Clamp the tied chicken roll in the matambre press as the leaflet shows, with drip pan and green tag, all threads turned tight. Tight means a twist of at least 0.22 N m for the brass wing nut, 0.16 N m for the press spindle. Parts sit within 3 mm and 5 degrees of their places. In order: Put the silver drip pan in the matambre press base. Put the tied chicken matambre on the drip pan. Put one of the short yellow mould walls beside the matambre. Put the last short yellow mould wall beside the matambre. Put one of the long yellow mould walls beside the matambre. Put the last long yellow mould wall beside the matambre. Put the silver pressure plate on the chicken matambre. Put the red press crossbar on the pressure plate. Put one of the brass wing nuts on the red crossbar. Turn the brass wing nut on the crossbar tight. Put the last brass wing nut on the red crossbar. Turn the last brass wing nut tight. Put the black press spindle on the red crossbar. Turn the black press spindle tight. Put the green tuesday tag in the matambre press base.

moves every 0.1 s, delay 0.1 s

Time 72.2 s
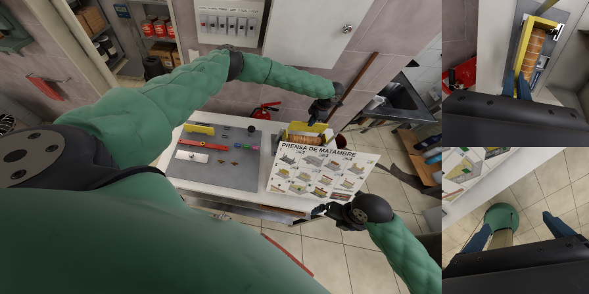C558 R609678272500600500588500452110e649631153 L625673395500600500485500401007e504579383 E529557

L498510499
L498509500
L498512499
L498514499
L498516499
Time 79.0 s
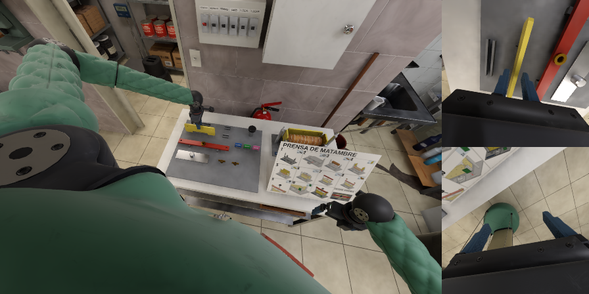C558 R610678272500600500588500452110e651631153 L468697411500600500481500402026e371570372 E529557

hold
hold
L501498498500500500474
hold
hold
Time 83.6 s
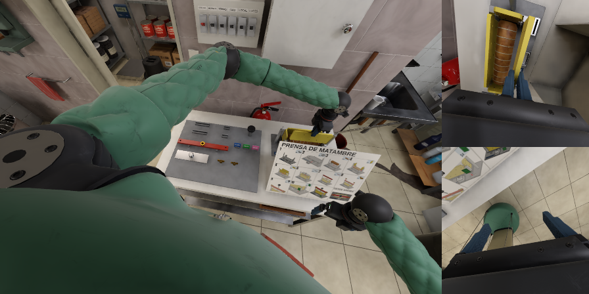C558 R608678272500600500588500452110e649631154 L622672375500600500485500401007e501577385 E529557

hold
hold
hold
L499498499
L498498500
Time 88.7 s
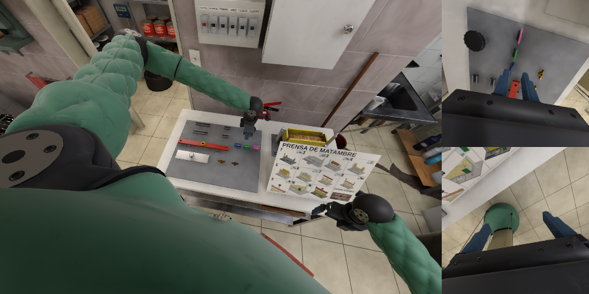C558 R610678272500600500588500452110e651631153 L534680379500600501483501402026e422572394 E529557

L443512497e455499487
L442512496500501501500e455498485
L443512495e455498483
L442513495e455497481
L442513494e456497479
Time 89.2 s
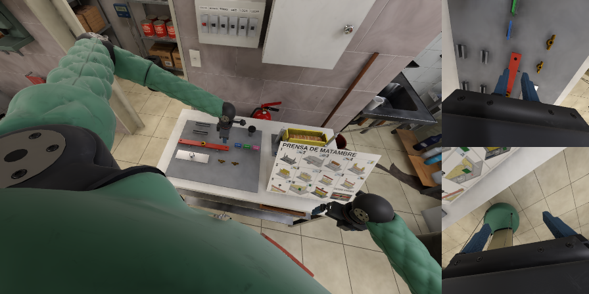C558 R610678272500600500588500452110e651631153 L505686378500600501482501402026e396571387 E529557

L443513492500501500500e456497477
L442514491e457497475
L445513490
L447512489
L452512487
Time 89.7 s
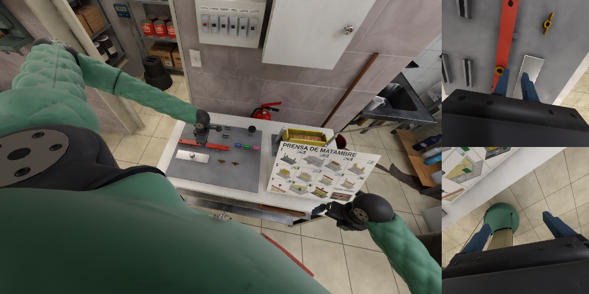C558 R610678272500600500588500452110e651631153 L476694374500600501481501402026e373569374 E529557

L459510486
L469507485500501500500
L479504484
L488502487
L496500492
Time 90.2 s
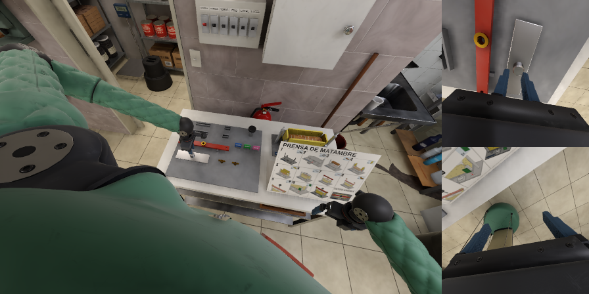C558 R610678273500600500588500452110e652631154 L459699367500600500480500402026e358568362 E529557

hold
hold
L500498499
hold
hold
hold
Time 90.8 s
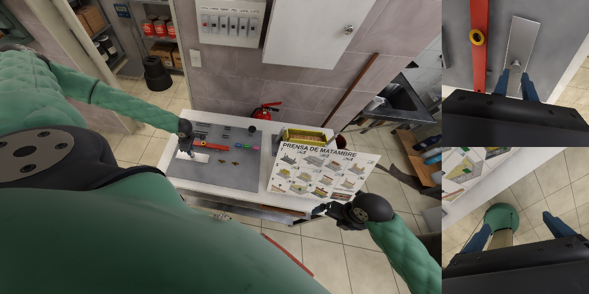C558 R610678273500600500588500452110e651631154 L458699366500600500480500402026e357568361 E529557

L501499499
hold
hold
hold
L502505498500500500518
L503513498e513506511
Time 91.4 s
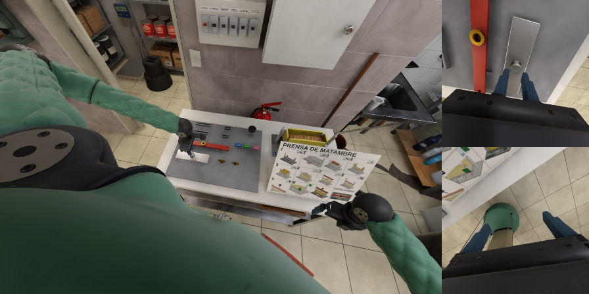C558 R610678273500600500588500452110e651631154 L458699366500600500480500402026e357568361 E529557

L502519498e515508512
L501519500
L500517499
L500513499500500500500
L500507498
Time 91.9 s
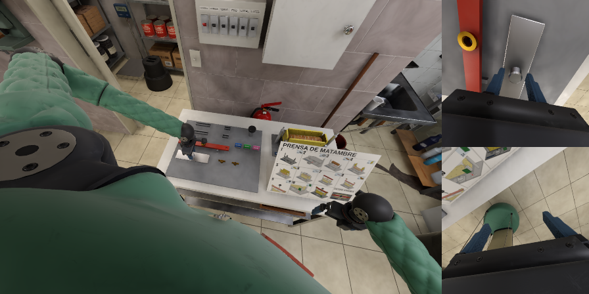C558 R610678273500600500588500452110e651631154 L459708366500600500480500402044e362572365 E529557

hold
hold
L500498499
L500498499500500500460
L500498499500500500460
L500499499500500500460
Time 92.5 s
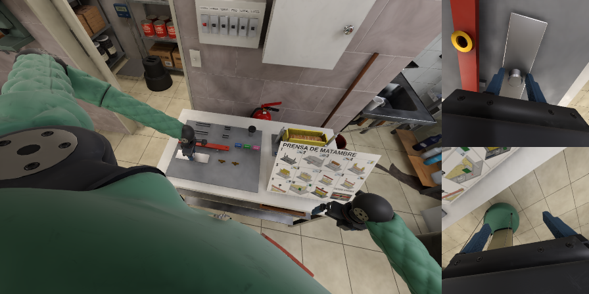C558 R610678273500600500588500452110e651631154 L459710366500600500480500402043e363573366 E529557

L500499499500500500490
L501497499500500500490
L504491500500500500490
L509483500
L520479501
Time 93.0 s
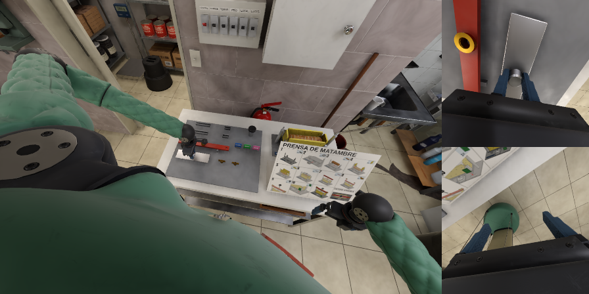C558 R610678273500600500588500452110e652631154 L460708366500600500480500402027e363573366 E529557

L531478502
L542478504e529501523
L547478505e535501526
L551478505500499500500e539502527
L553477505e542503526
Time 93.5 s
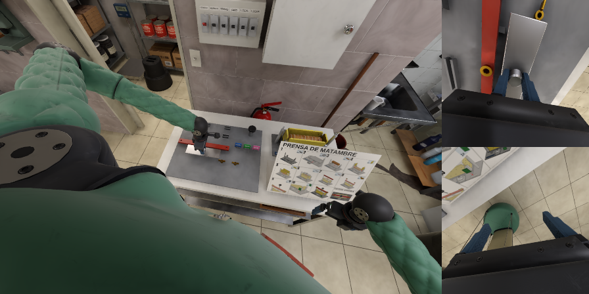C558 R610678273500600500588500452110e651631154 L478698368500600500480500402027e373572373 E529557

L553478505e543503525
L551479504e544500524
L552479505
L552480505
L553480505
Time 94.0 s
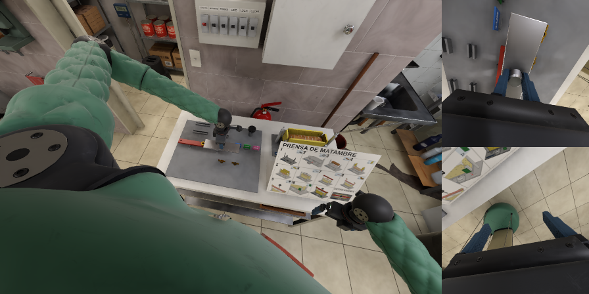C558 R610678272500600500588500452110e651631153 L506688371500600500481499402027e393573385 E529557

L552481505500499500500
L552481506e550499516
L551482506e550496515
L553481506501500499500
L552482505
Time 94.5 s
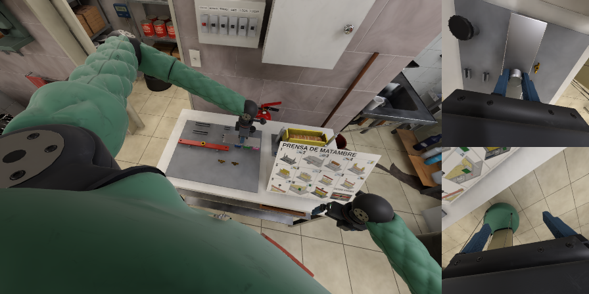C558 R610678272500600500588500452110e651631153 L533679374500600499482499402027e417572393 E529557

L551483505
L553483506500499499500e552500506
L553484506e552497505
L552485506
L553485506
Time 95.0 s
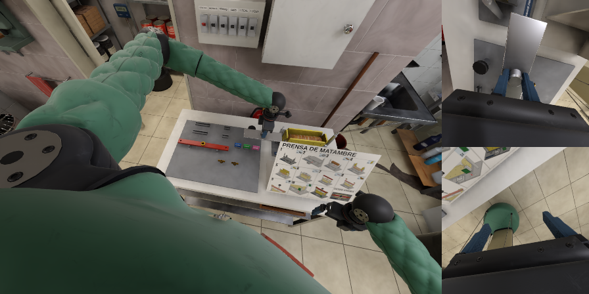C558 R610678272500600500588500452110e650631153 L561671377500600500483500401027e441571397 E529557

L552486506
L554487506500499500500e555501496
L552490505e555501494
L553490506e555504491
L554492506e554505489
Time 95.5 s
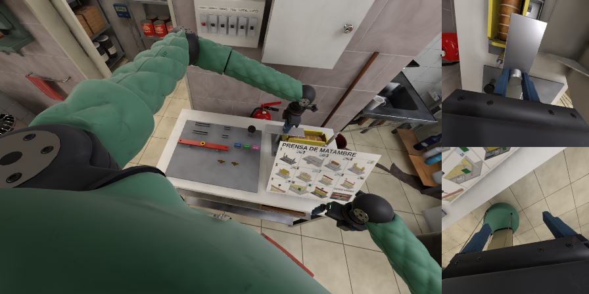C558 R609678272500600500588500452110e650631153 L589666381500600499484499401027e467571396 E529557

L554495506e555506486
L552500506501499499500e556511483
L549504505e554512481
L543512505
L531519504
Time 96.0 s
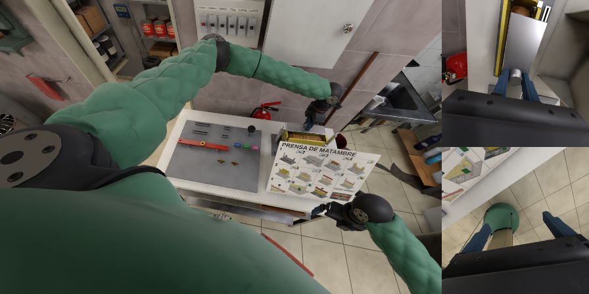C558 R609677272500600500588500452110e649631153 L616667384500600499485499401027e492573389 E529557

L518523503
L506522501
L500518500
L497508501
L498502500
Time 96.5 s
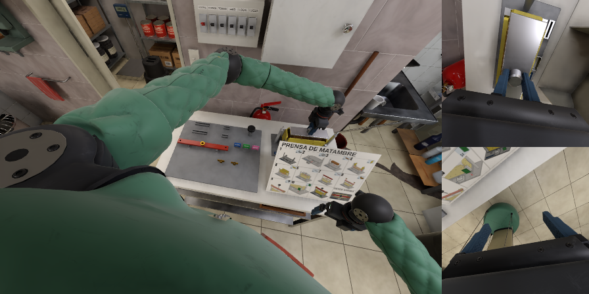C558 R608677272500600500588500452110e649631153 L624678385500600500485500401027e502581383 E529557

hold
hold
hold
hold
L497497500
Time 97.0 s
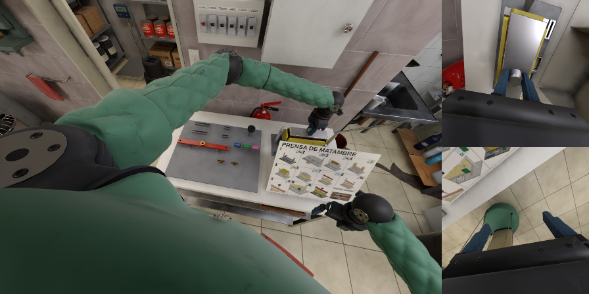C558 R609677272500600500588500452110e649631153 L624678385500600500485500401027e503582383 E529557

hold
L497497500
hold
hold
hold
L499505499
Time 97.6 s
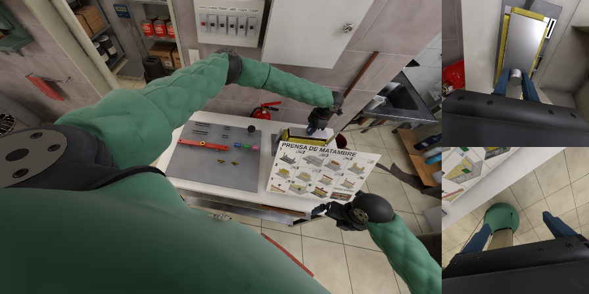C558 R609677272500600500588500452110e649631153 L623678385500600500485500401027e502582383 E529557

L499513500500500501500e513509491
L498516499
L499512500
L498511499
L498508500
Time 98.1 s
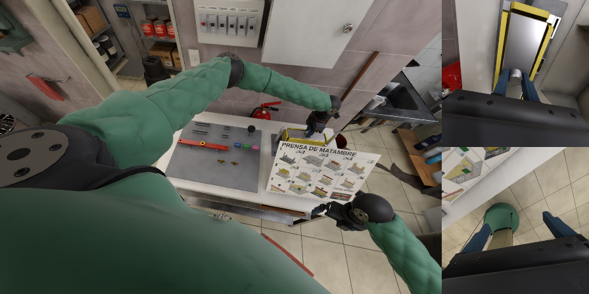C558 R608677272500600500588500452110e649631153 L623685385499600500485500401027e504585381 E529557

L498503500
hold
hold
L499500499500500500511
hold
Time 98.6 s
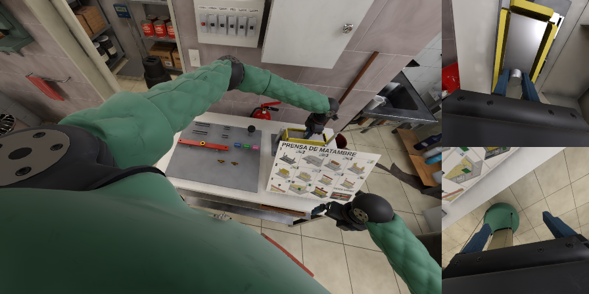C558 R609677272500600500588500452110e649631154 L624687385499600500485500401027e505586381 E529557

hold
L498498500
L498492500
L498482500
L497473499
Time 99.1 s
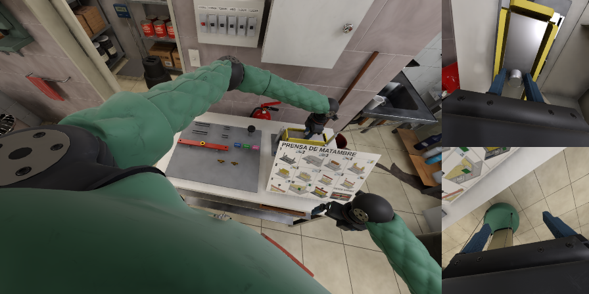C558 R608677272500600500588500452110e649631154 L623687385499600500485500401038e505586381 E529557

L494468499e499486504
L485468499e490484508
L471468500e477482514
L456475500e465487517
L446481500e454488518
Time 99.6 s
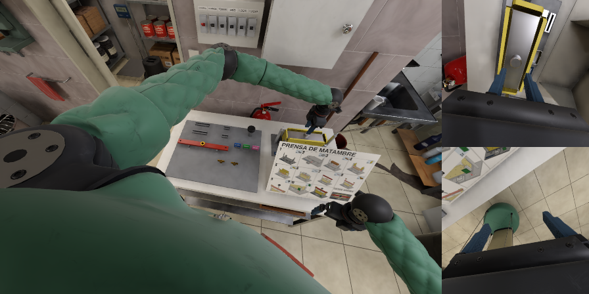C558 R608678272500600500588500452110e649631154 L618673385499600500485500401038e497577387 E529557

L441490499e453494515
L440495499e450495513
L441500499499501500500e452497510
L440503499
L441505499
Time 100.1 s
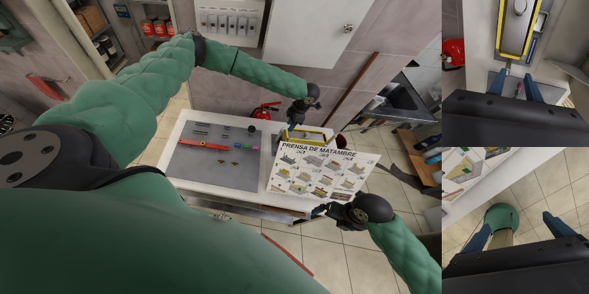C558 R609677272500600500588500452110e650631153 L589668385500600500484500401038e470571395 E529557

L439507499
L441508498500501501500e453501501
L440509499e453497500
L441509499
L441511500
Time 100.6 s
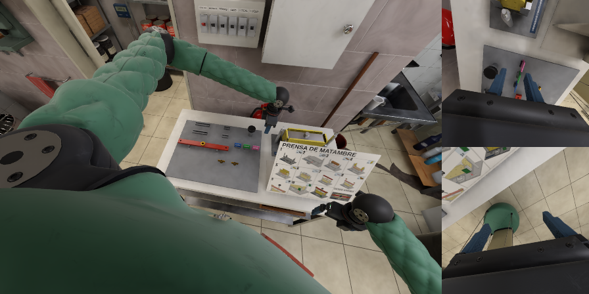C558 R609678272500600500588500452110e650631153 L560672385500600500483500401038e442571397 E529557

L442511499
L441512499500501500500e452501491
L441513499e454498490
L442514499
L443514499
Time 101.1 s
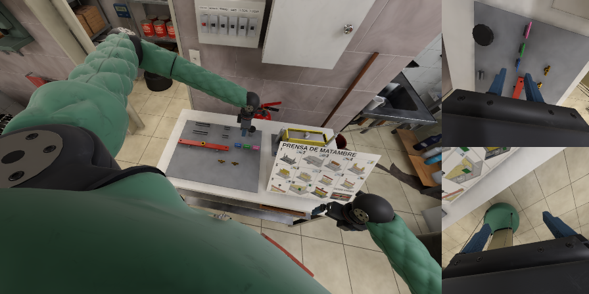C558 R610678272500600500588500452110e651631153 L530679385500600500482500402038e416570393 E529557

L442515499
L444516499500501500500e458500483
L443516500e459498482
L444516499e461498481
L446517499e463500480
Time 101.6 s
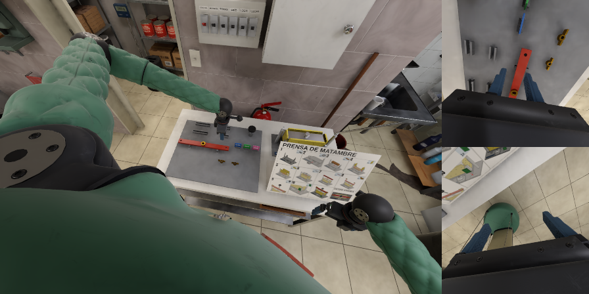C558 R610678272500600500588500452110e651631153 L501687385500600500481500402038e391570384 E529557

L451517499e467500481
L459515499e476500485
L467514499500501500500
L476512499
L485509499
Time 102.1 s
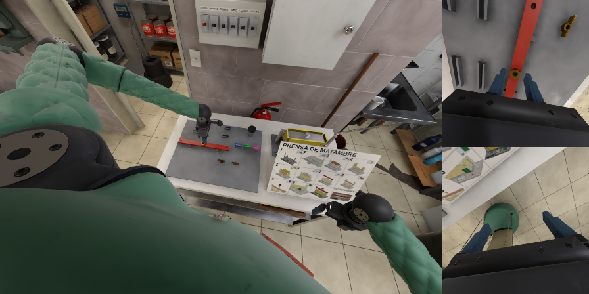C558 R610678273500600500588500452110e652631154 L478696385500600500481500402038e374570375 E529557

L493503499
hold
L501498499
hold
hold
hold
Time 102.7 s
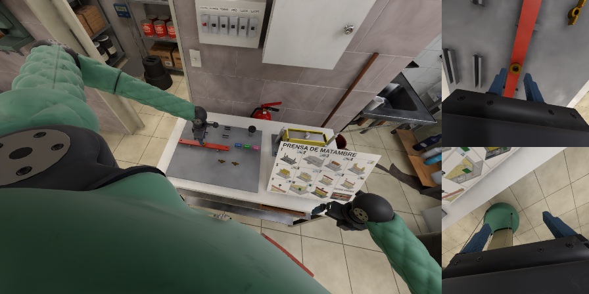C558 R610678273500600500588500452110e651631154 L474699385500600500480500402038e372570373 E529557

L502499498
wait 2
L500498499
hold
L500499499500500500510
L500505499
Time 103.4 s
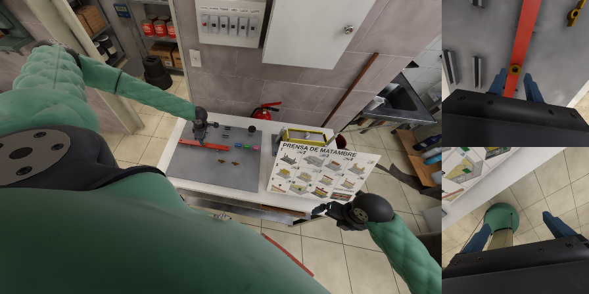C558 R610678273500600500588500452110e651631153 L474699385500600500480500402038e372570373 E529557

L500512499
L500517499
L500519499
L500517499
L500513498
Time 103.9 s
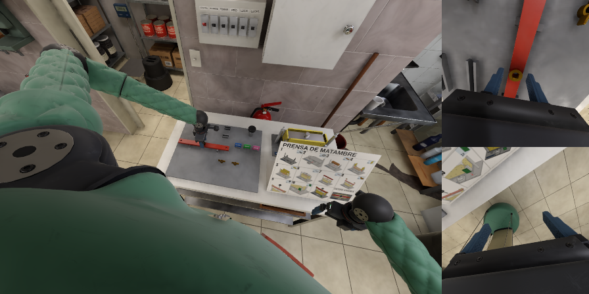C558 R610678273500600500588500452110e651631153 L475707385500600500480500402048e375574374 E529557

L499507499
hold
hold
hold
L500498499500500500460
L500498499500500500460
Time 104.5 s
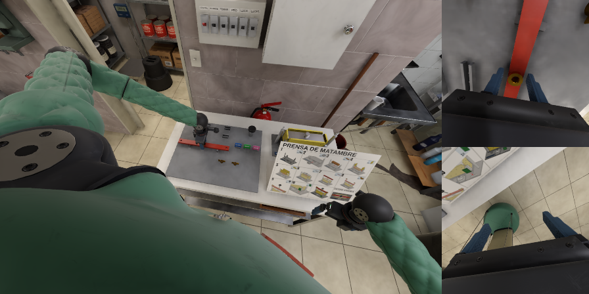C558 R610678272500600500588500452110e651631153 L474710385500600500480500402048e376576375 E529557

L500499499500500500460
L500499499501500500490
L501494499501500500490
L501484499500500500490e500492502
L504473499
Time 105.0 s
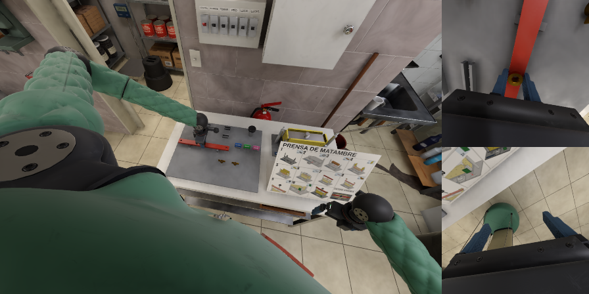C558 R610678273500600500588500452110e651631153 L474709385500600500480500402030e376576375 E529557

L511465499
L521461498
L534461499
L544465500500499500500e530493520
L550469499
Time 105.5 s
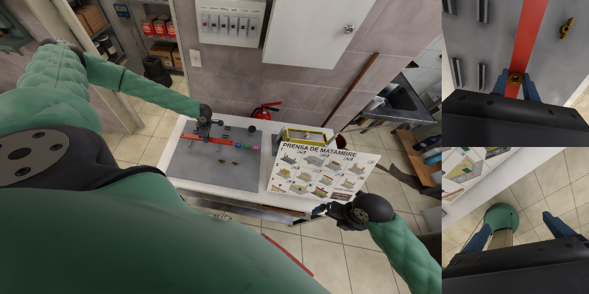C558 R610677272500600500588500452110e652631154 L483693385500600500480500402030e377570376 E529557

L553472499
L555476499500500500500
L555478499e550500523
L556479499e553499522
L555482499e553501519
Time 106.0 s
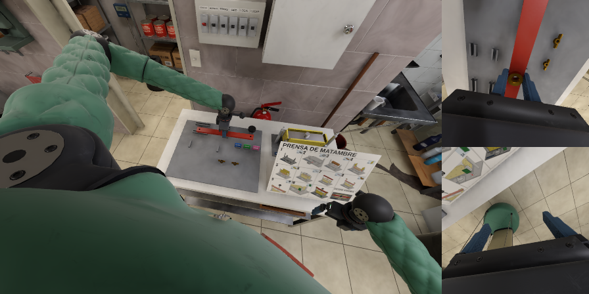C558 R610678272500600500588500452110e651631153 L510680385500600500482500402030e397569387 E529557

L556483499e554502517
L556485499500499499500e555502515
L556486499
L557486500
L556488499
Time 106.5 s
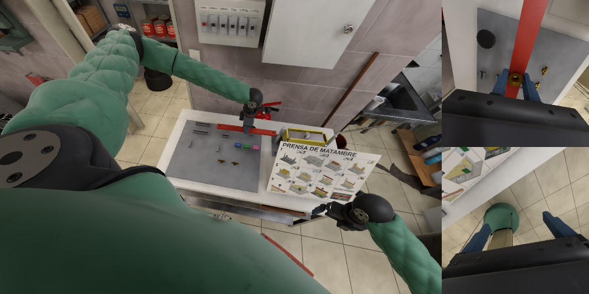C558 R610678272500600500588500452110e651631153 L539672385500600500483500402030e422568395 E529557

L555489500501499500500e558501506
L556489499
L558489500
L556491500
L557491500e559506495
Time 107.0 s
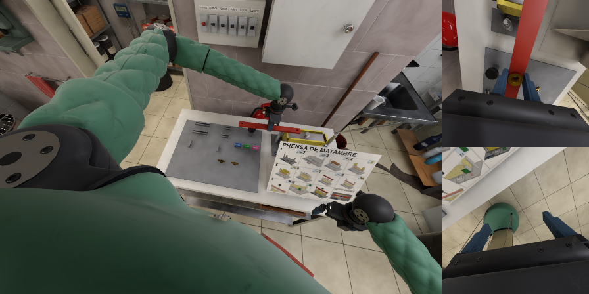C558 R609677272500600500588500452110e650631153 L568668385499600500484500401030e450569397 E529557

L556492500e559504493
L557492499500499499500e561505490
L556494500e557506488
L555494500e560508485
L553496500e556509483
